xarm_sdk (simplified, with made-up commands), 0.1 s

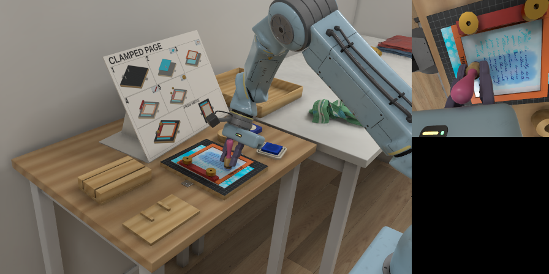R 579 -65 847, 1 45 -89, 100 0 1, 19. Camera 44 682 1383, 56 -69 -46, -76 -65 5
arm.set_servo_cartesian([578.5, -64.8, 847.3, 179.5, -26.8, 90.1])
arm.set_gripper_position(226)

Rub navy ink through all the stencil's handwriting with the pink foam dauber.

arm.set_servo_cartesian([584.6, -55.0, 844.3, 179.7, -26.8, 90.1])
arm.set_gripper_position(0)
